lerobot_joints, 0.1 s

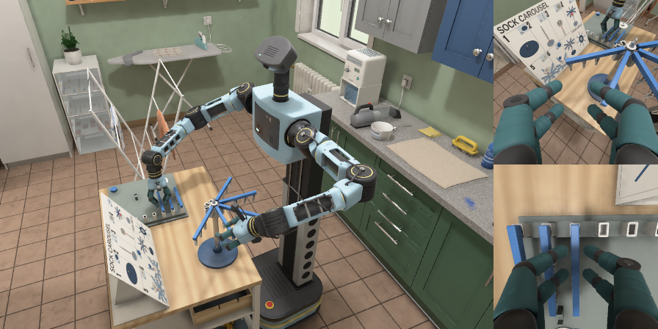R joints 60 32 -74 65 75 -73 36, 559 -192 76, 2 16 -99, 99 -12 0, 19, tips 19 -17 131, 19 18 131, -19 18 131, -19 -18 131. L joints 51 93 -55 97 137 -62 21, 477 369 330, 38 -67 -64, -87 -49 0, 34, tips 18 25 131, 19 -25 131, -19 -25 131, -19 25 131. Torso joints 854. Base. Camera 792 1107 1155, -38 -73 -57, -88 47 -1
{"right_j1.pos": 59.9, "right_j2.pos": 32.3, "right_j3.pos": -74.1, "right_j4.pos": 65.0, "right_j5.pos": 75.1, "right_j6.pos": -72.9, "right_j7.pos": 36.2, "right_grip.pos": 17, "right_thumb_x.pos": 18.6, "right_thumb_y.pos": -17.4, "right_thumb_z.pos": 131.1, "right_index_x.pos": 18.6, "right_index_y.pos": 17.8, "right_index_z.pos": 131.5, "right_middle_x.pos": -18.6, "right_middle_y.pos": 17.5, "right_middle_z.pos": 130.9, "right_ring_x.pos": -18.6, "right_ring_y.pos": -17.5, "right_ring_z.pos": 131.1, "left_j1.pos": 51.4, "left_j2.pos": 93.2, "left_j3.pos": -54.5, "left_j4.pos": 97.3, "left_j5.pos": 137.3, "left_j6.pos": -62.2, "left_j7.pos": 20.9, "left_grip.pos": 31, "left_thumb_x.pos": 18.3, "left_thumb_y.pos": 25.3, "left_thumb_z.pos": 130.6, "left_index_x.pos": 18.6, "left_index_y.pos": -25.1, "left_index_z.pos": 131.2, "left_middle_x.pos": -18.6, "left_middle_y.pos": -24.7, "left_middle_z.pos": 131.1, "left_ring_x.pos": -18.6, "left_ring_y.pos": 24.8, "left_ring_z.pos": 130.8, "t1.pos": 853.7, "forward.pos": 0.0, "left.pos": 0.0, "turn_left.pos": 0.0}

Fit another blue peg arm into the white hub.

{"right_j1.pos": 58.9, "right_j2.pos": 31.1, "right_j3.pos": -74.3, "right_j4.pos": 62.7, "right_j5.pos": 74.6, "right_j6.pos": -71.4, "right_j7.pos": 35.1, "right_grip.pos": 8, "right_thumb_x.pos": 18.6, "right_thumb_y.pos": -12.4, "right_thumb_z.pos": 131.1, "right_index_x.pos": 18.6, "right_index_y.pos": 11.8, "right_index_z.pos": 131.5, "right_middle_x.pos": -18.6, "right_middle_y.pos": 12.5, "right_middle_z.pos": 130.9, "right_ring_x.pos": -18.6, "right_ring_y.pos": -12.6, "right_ring_z.pos": 131.1, "left_j1.pos": 51.4, "left_j2.pos": 93.3, "left_j3.pos": -54.5, "left_j4.pos": 97.3, "left_j5.pos": 137.3, "left_j6.pos": -62.2, "left_j7.pos": 20.9, "left_grip.pos": 31, "left_thumb_x.pos": 18.2, "left_thumb_y.pos": 25.3, "left_thumb_z.pos": 130.6, "left_index_x.pos": 18.6, "left_index_y.pos": -25.3, "left_index_z.pos": 131.5, "left_middle_x.pos": -18.6, "left_middle_y.pos": -24.2, "left_middle_z.pos": 131.0, "left_ring_x.pos": -18.6, "left_ring_y.pos": 25.0, "left_ring_z.pos": 130.8, "t1.pos": 853.7, "forward.pos": 0.1, "left.pos": 0.1, "turn_left.pos": 0.0}
